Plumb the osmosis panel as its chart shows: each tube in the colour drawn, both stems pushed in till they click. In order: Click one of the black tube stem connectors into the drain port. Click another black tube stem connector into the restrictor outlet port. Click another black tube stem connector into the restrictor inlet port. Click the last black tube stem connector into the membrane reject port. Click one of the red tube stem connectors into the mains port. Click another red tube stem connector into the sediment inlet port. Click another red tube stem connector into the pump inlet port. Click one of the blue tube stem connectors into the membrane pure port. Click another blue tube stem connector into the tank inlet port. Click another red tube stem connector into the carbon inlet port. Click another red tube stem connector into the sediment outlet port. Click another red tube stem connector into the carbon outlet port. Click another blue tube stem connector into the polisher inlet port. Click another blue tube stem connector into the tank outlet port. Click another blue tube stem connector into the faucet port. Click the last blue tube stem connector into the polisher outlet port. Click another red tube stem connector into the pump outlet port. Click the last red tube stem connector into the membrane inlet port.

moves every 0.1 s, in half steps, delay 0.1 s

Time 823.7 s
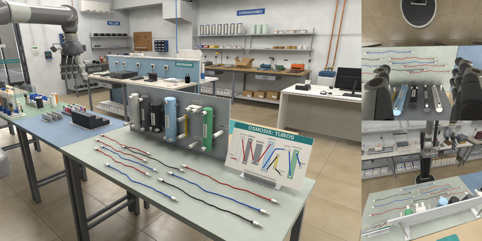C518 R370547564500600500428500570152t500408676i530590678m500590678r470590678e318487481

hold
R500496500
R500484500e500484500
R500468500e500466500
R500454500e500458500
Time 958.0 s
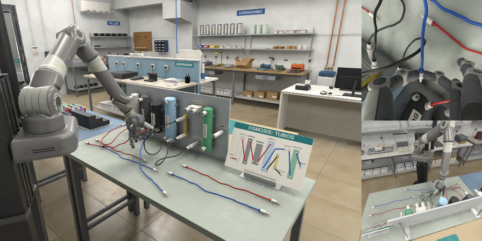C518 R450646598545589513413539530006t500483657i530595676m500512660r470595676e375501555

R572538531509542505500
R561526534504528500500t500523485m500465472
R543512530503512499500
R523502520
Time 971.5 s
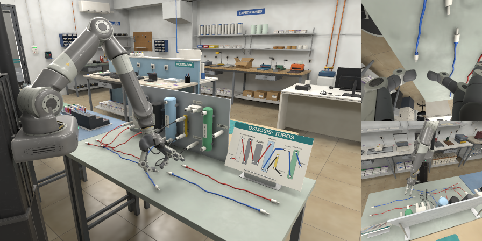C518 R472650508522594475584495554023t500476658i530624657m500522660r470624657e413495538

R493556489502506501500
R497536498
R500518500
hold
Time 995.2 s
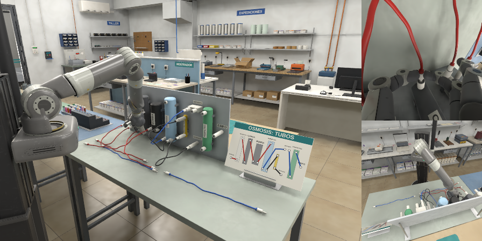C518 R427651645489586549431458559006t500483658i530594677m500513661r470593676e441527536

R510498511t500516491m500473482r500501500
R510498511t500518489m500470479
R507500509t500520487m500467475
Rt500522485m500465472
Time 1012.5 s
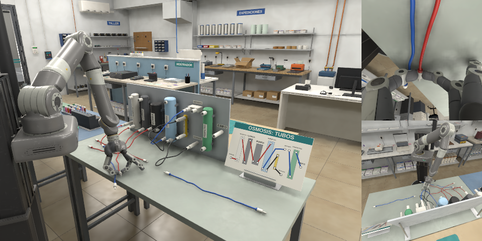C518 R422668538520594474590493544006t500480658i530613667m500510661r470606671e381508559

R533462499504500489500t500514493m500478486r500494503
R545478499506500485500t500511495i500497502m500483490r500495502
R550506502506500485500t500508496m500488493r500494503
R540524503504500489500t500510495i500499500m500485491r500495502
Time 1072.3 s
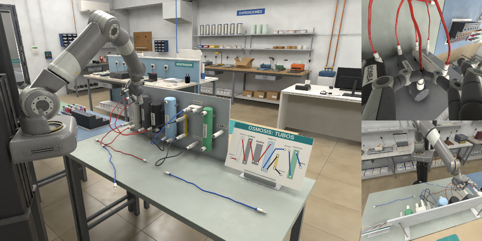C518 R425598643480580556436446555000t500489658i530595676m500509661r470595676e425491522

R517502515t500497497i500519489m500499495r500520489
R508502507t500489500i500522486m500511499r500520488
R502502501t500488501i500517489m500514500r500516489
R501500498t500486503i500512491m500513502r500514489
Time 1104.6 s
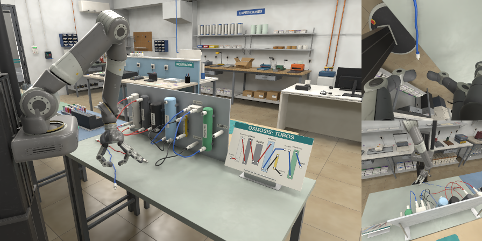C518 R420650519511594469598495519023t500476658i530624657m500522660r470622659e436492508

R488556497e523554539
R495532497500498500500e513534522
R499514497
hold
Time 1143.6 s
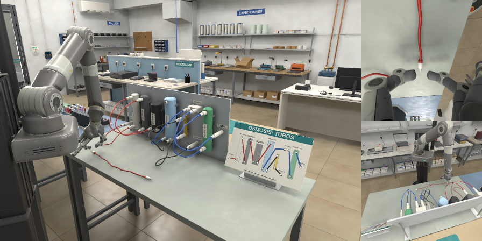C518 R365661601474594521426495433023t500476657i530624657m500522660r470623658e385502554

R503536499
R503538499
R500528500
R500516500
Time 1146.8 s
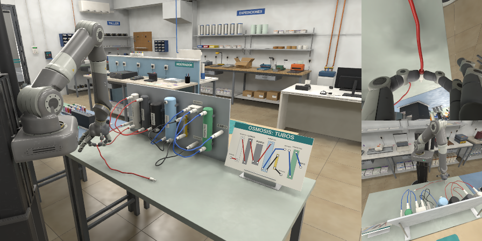C518 R376652593469591527409480464006t500483657i530594677m500513660r470596676e400496546

R548446470510542518500t500521486m500466473
R549444476513542517500i500501500r500499500
R560442477513546517500i500501500
R570442481509550520500e519466437
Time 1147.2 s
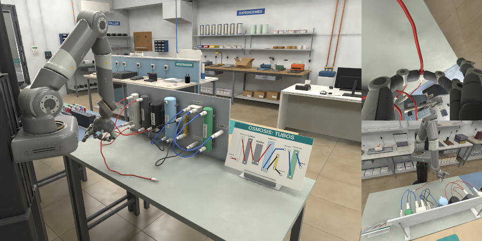C518 R387639587469584545405469494006t500484657i530594676m500513660r470594677e409487531

R577450488505548524500e531476437
R585460497500546531500e546490439
R595468505497542536500e553502446
R599472514498534534500
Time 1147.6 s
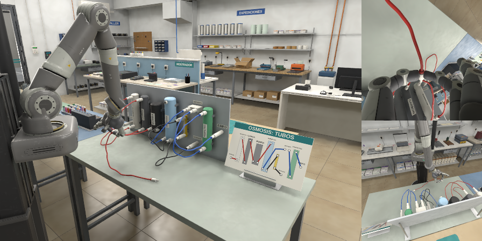C518 R405629585473577558417450527006t500484657i530594676m500513660r470594676e416481517

R599478526497526528500
R597484541494518518500
R590486556493508503500
R578492568492498490500t500518488i500498501m500469477r500498501
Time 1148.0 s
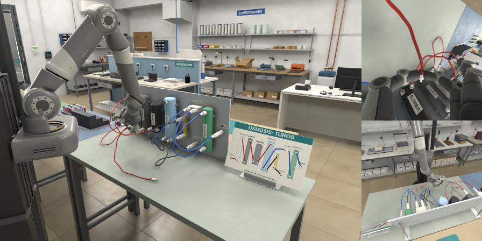C518 R426624592470574560433439541006t500484657i530594677m500513660r470594676e425484512

R573502576487494478500t500515491i500494502m500474482r500493503
R564522576486498473500t500512493i500494502m500478486
R556546570484506472500i500498501m500477485r500498501
R546566555485516477500t500515491i500502499m500474482r500502499
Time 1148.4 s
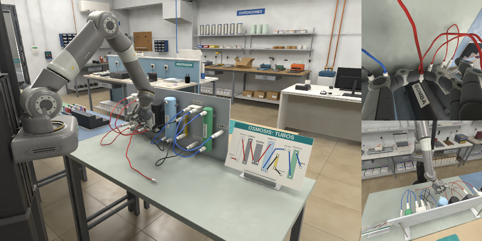C518 R442627608480583552424453545006t500483657i530589678m500513660r470589679e422489523

R538576541489522484500t500517490i500504499m500471479r500504498
R531566530490522489500t500519488i500503499m500469476r500504498
R522544522493516496500t500521487i500503499m500466473
R512522514r500502499
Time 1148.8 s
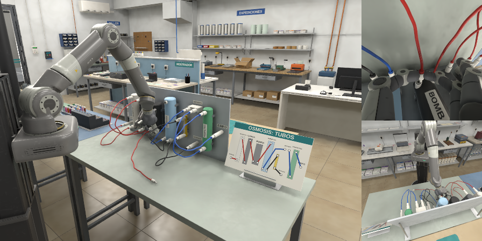C518 R451642617495589546427465559006t500484657i530593677m500513660r470592677e419499537

Rt500519487i500500499m500467474r500501500
R501500498501502498500t500516490i500497501m500471479r500497501
Rt500513492i500493502m500476483r500493503
R500500500t500510495m500481488
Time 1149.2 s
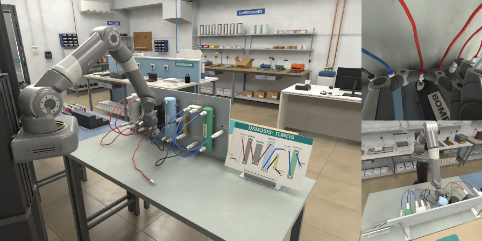C518 R452643618496589546428466560006t500484657i530592677m500513660r470592677e419502540

Rt500509495i500499500m500482489r500499500
R506502506498500503500i500504499r500503499
R508502510496500502500i500505499r500505498
R508502510
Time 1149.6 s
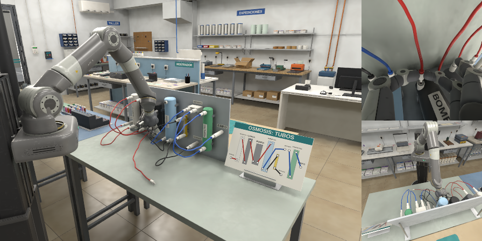C518 R453644619496589545428466561007t500483658i530591678m500513660r470590678e419503541

R507500509499500502500i500502499r500503499
R506498506
R506498506500500500500
R506500506
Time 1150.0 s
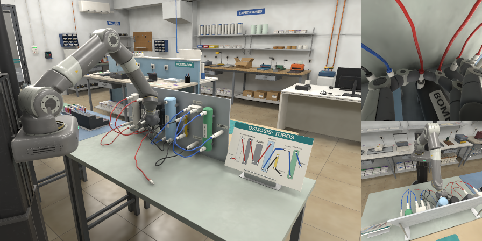C518 R454644621495590544429466561007t500483658i530593677m500513660r470594677e418505543

R506500506
R507500509t500510494i500501500m500480487r500501500
R510500511t500512493m500477484
R511498513t500515492m500474482
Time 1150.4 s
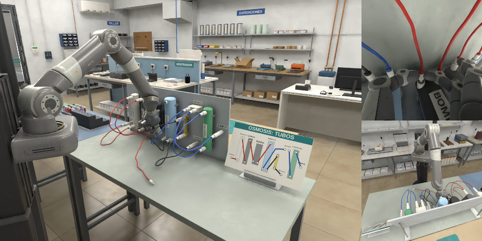C518 R455644621495590544428466561007t500483657i530594676m500513660r470595677e417505544

R511498513t500517490m500471479
Rt500519488m500469476r500500499
Rt500521487m500466473
hold
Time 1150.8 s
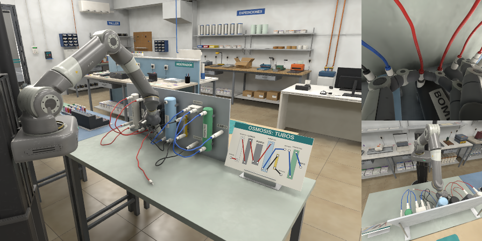C518 R455644622495590544428466561006t500483657i530595676m500513660r470595677e417506544

hold
R510498511
R514498515
R518498517
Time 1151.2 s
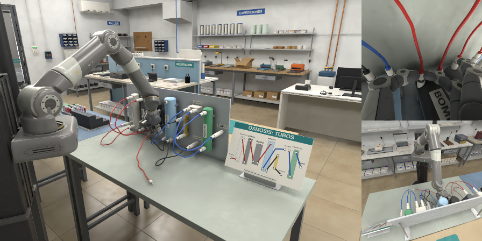C518 R456644623495590544428466561006t500484657i530595676m500513660r470595676e417506545

R520498521
R522496522
R520496521
R518498517
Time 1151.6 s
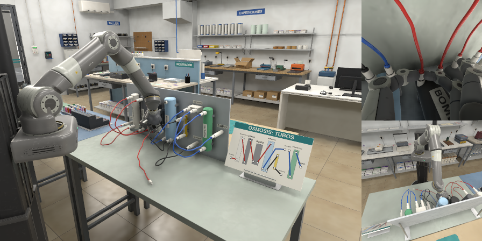C518 R456644624494590544428466561006t500484657i530595676m500513660r470595676e417508546

hold
hold
R513498513
R508500510
R504500505
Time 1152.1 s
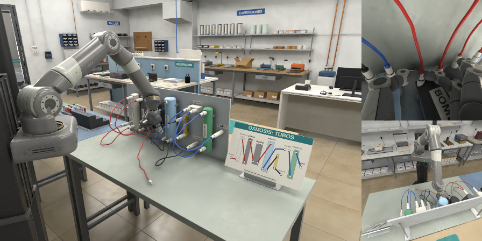C518 R456644624494590544428466561006t500484657i530595676m500513660r470595676e417507545

R502500501
R501500498
R498500496
Rt500520487i500499500m500468476r500499501
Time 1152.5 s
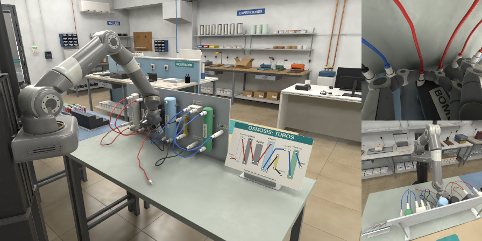C518 R456644624495590544428466561006t500484657i530595676m500513660r470595676e417507545

Rt500517489i500498501m500472480r500497502
Rt500518488i500499500m500470478r500498501
Rt500520487m500467475r500499500
Rt500516489m500473481
R499500497t500506497m500490495
R500500500t500499500m500501500
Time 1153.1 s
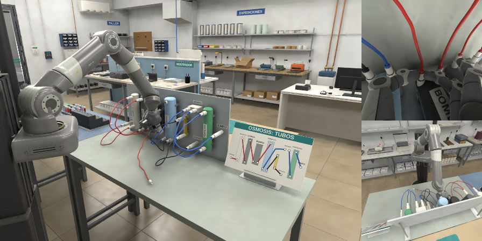C518 R456644623495590544428466561006t500484657i530593677m500513660r470593677e417506545

Rt500498500m500502500
R499500497t500496500m500503500
R488492481500502500500t500496500m500503500
R476478458499508497500t500492500i500514493m500507499r500513494
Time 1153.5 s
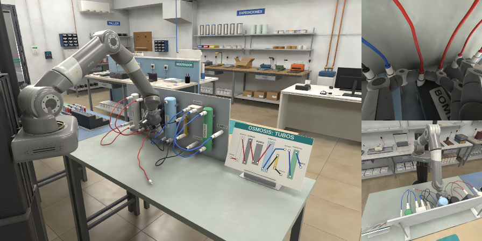C518 R456644623495590544429466561012t500481658i530593677m500516661r470593676e417506545

R461462433495520492500t500495500i500517491r500522488
R451458418492530490500t500498500i500521488m500504499r500520488
R457466428490530489500i500519487m500501500r500516489e441436470
R469478447490526489500r500512491
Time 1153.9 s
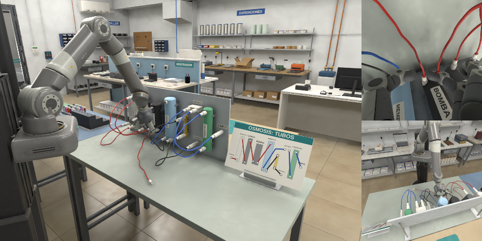C518 R448636608507591541438472573023t500476657i530613666m500522660r470614665e410493538

R477486456489524491500i500508493
R474486457489522491500i500504496r500505496
R475486460489520491500
R482488464491520492500
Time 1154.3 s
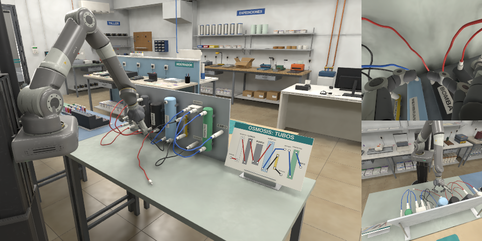C518 R442632598520593532450481585023t500476658i530623658m500522660r470624657e395485536

R486490469490518494500e404504524
R483492469488518493500i500501500e402510523
R482492468489518491500
R481490465489520491500e400520520
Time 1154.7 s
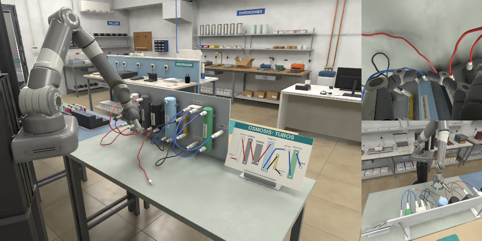C518 R439630590528593522462490592023t500476658i530625656m500522660r470625657e376485540

R481490461486524492500e394528518
R482490457484526493500e396534515
R479492453484528493500e399542514
R474492438481534493500e391554515
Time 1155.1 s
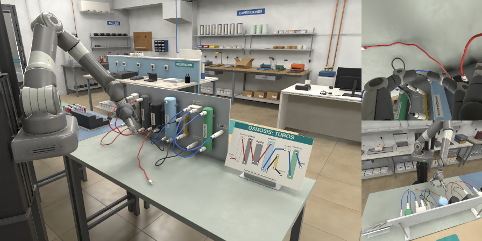C518 R435628581535593507479501598023t500476658i530625657m500522660r470625657e355489543

R471492420476544493500e391564512
R468494409477552496500
R472498402479554499500
R480506393486554501500
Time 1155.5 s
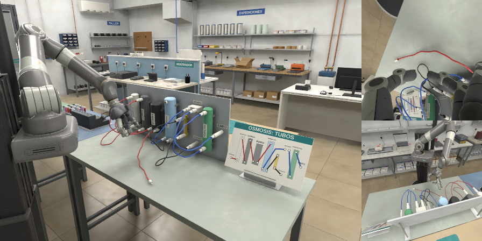C518 R428626562536591481514515598022t500476658i530625657m500522660r470625657e334500545

R483514388492554502500e499516513
R489522386499554502500e524502514
R499528388505552499500e544492517
R518536392511548497500e565490524
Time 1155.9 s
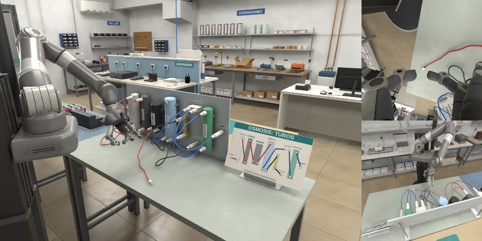C518 R425630537524591465551518584022t500476658i530625657m500522660r470625657e333503547

R535540398515544495500
R558542414517540491500e602516544
R581542434518538490500e599548556
R597540458514536488500e606558553
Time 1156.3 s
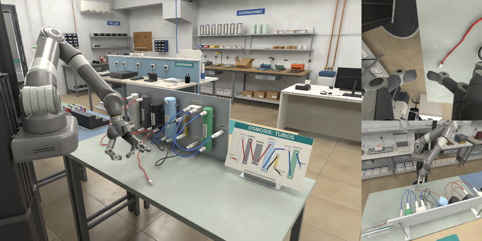C518 R434639517518593469577506563022t500476658i530625657m500522660r470625657e351503554

R606536479512532488500e615548538
R604536494510524492500
R593538504506516494500
R567534509
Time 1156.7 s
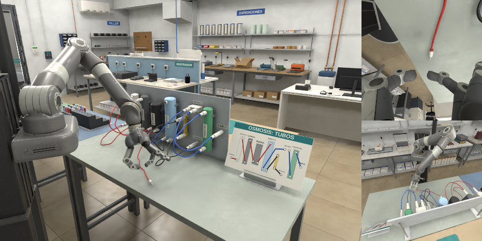C518 R457648512518595473589496545022t500476658i530625657m500522660r470625657e376515563

R537528508
R516516505
hold
hold
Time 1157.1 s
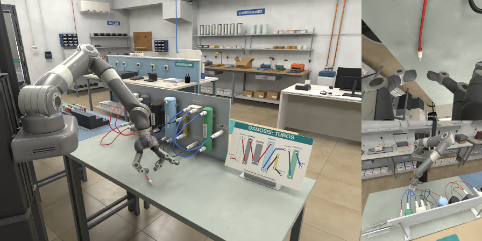C518 R465653514518594473590495544022t500476658i530625657m500522660r470625657e385522565

hold
R500500500
R499506502
R496518507500498500500
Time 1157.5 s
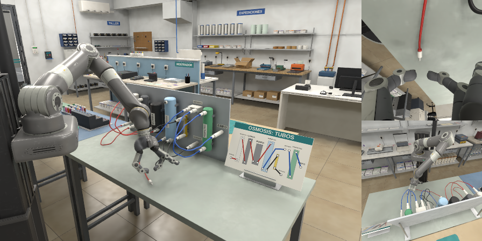C518 R465653514518594473590495544022t500476658i530625657m500522660r470625657e385522565

R493532512500496500500
R492546514500494500500
R492554514501492498500
R493552508501494498500
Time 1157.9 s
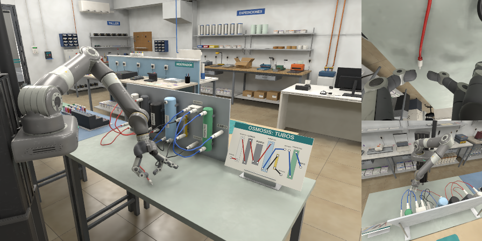C518 R463661516519594473588495547022t500476658i530625657m500522660r470625657e386526567

R495544504500496500500e509530508
R499530502e509524505
R501516503e506510501
Re505502499
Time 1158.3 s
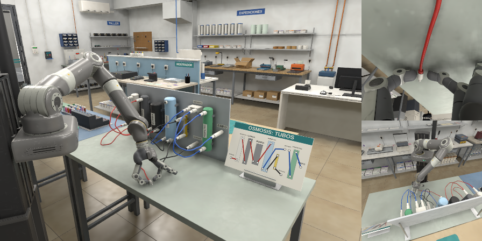C518 R462669517520594473587495549022t500477657i530625657m500522660r470625657e389532568

Rt500499501
Rt500499502
hold
Rt500503501m500495500
Rt500504501
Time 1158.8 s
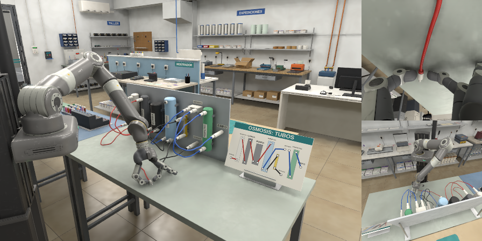C518 R462669517520594474587495549022t500477657i530625657m500522660r470625657e389532568

Rm500495500
Rt500503501m500495500
Rt500502501m500495500
Rt500502501m500495500
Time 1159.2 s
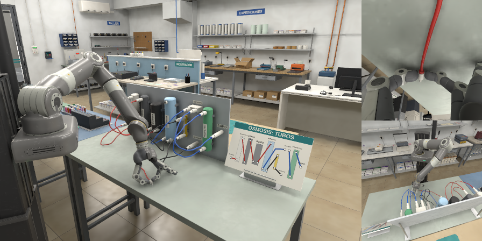C518 R462669517520594474587495549012t500480657i530625657m500516660r470625657e389532568

Rt500499500m500498499
Rt500504497i500497502m500491494r500497502
R500504500t500510495i500493506m500483489r500494505
Rt500512494i500493506m500481488r500493506
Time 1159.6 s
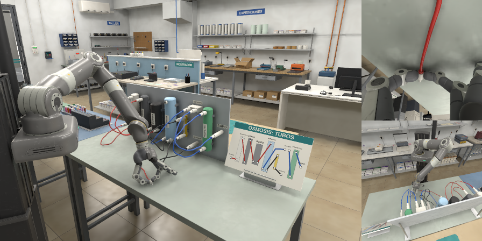C518 R462670517520594474587495549008t500481656i530624658m500513659r470622659e389532568

Ri500492506r500492506
Rt500513494i500492506m500480489r500492506
Ri500492506r500492506
Ri500492506r500492505
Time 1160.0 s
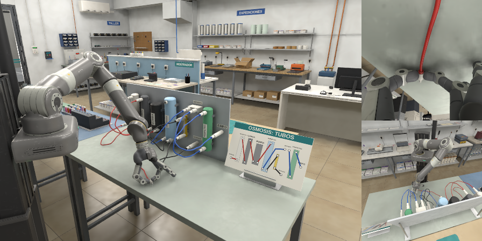C518 R462669518521594474587494549007t500482656i530621660m500512659r470613666e389532568

Rr500492505
Rt500517490i500492506m500473481r500493504e492514505
Rt500521487m500469476r500493504e477532512
Rt500522487m500467476r500493503e462548517
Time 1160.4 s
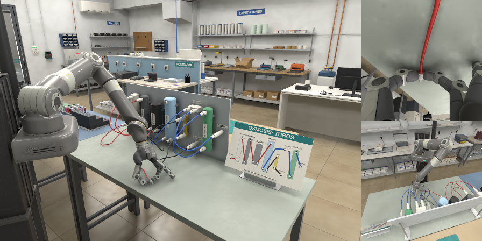C518 R463669518521594475587494549007t500482657i530620661m500512659r470604672e389532568

Rm500467475r500495503e458558517
Ri500492506r500495502e459558515
Rt500521486r500496502e461562511
Re460564509
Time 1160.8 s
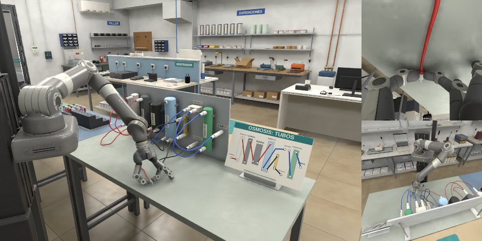C518 R462669518521594475587493549006t500483657i530619662m500513660r470597675e380542571

Re462564505
Re465562505
Re469560500
Re469564498
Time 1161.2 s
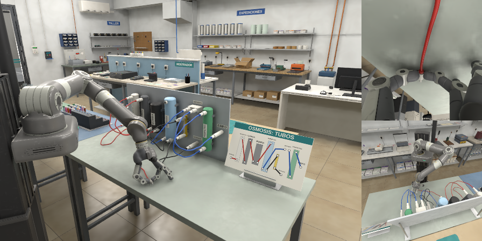C518 R462669518521594475587493549006t500483657i530618662m500513660r470595676e371555573

Re468566495
Re472564493
Re473562491
R498500499e476556490
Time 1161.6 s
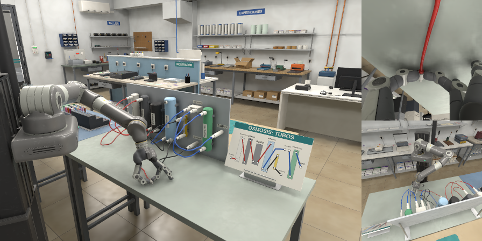C518 R462669518522594475587493549006t500483657i530618662m500513660r470595676e364568572

R495482497e482526494
R489456496i500492506r500499500e486484501
R478424494499506502500t500520487i500492505m500468477e482454503
R469402493499510502500t500517489i500492505m500472481r500495502e473438503
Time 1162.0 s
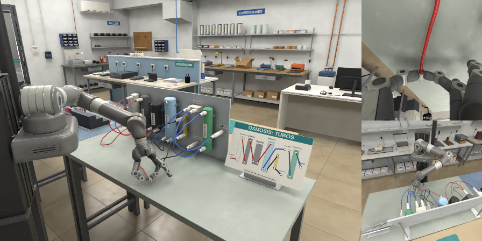C518 R461663517521594474587494549006t500483657i530611667m500513660r470594676e359573571

R461396495498512503500t500514492i500492505m500477486r500493503e465430500
R458396496498510503500t500513492i500492505m500478486r500496501e460430497
R457396498499502502500t500516490i500492504m500475483r500501500
R455396501500494500500t500518489i500493504m500472480r500504498e441446481
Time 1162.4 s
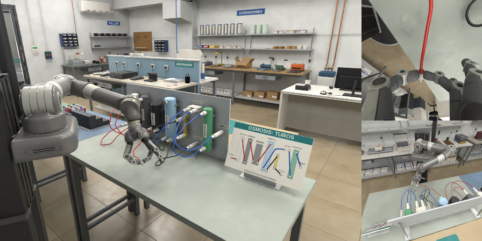C518 R452640516518595473590495543006t500483657i530602673m500512660r470589678e351558571

R455398508500488500500t500520487i500495502m500469477r500504498e433458476
R458398517500482500500t500522485i500496502m500466474e427456470
R461398523500474500500r500502499e425458465
R464400532500466500500e427462462
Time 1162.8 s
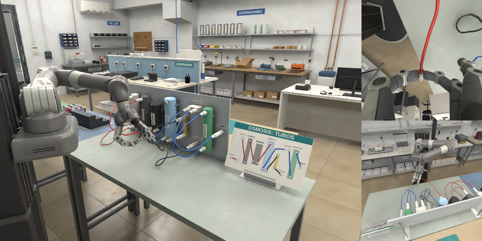C518 R443617519522595476585494553006t500483657i530595676m500512660r470593676e336547566

R473410549501458498500e429478463
R483422564502452497500e449512472
R495438571502448497500e473550491
R505456573504446498500e496542502
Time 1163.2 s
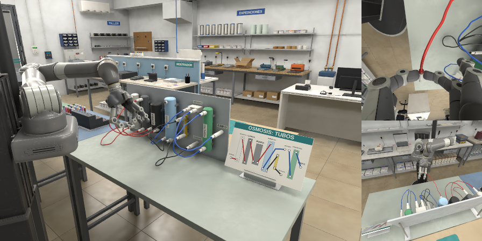C518 R438598530530594487563491577006t500483657i530594677m500512660r470594676e321543558

R515470572505446499500e504508505
R517480569505446499500e510484503
R519486565505446499500e515478506
R521490563507446500500e524470510
